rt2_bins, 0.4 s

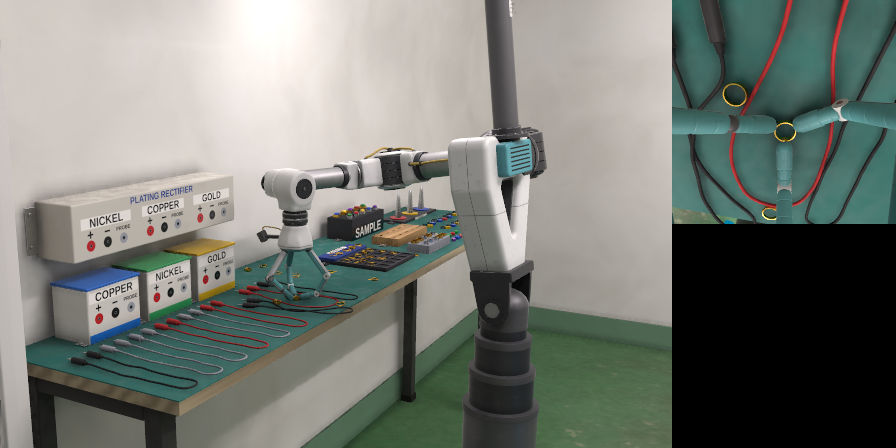R 491 87 -18, 0 0 -100, -18 -98 0, 18, tips 0 -15 168, 14 8 167, -14 8 168. Base. Camera -594 1526 542, 55 -81 -19, -83 -56 0

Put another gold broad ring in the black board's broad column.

0 128 128 128 128 128 128 255 128 130 127 126 127 127 130 126 127 128 128 128
